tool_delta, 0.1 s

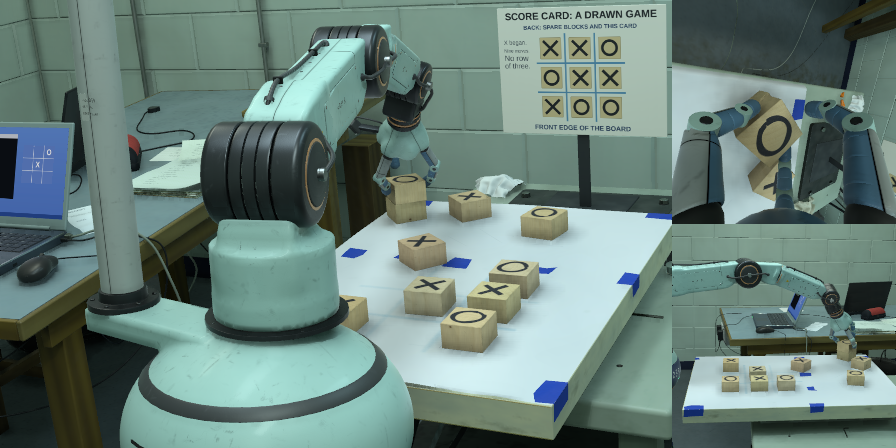R 65 578 2023, -7 84 54, 73 -33 60, 63, tips 0 -39 148, 31 18 147, -38 23 147. Base. Camera 657, -3 31 95, 100 10 0

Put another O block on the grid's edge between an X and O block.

R500500500500500500484t500507497i494496497m512491497 B500500500
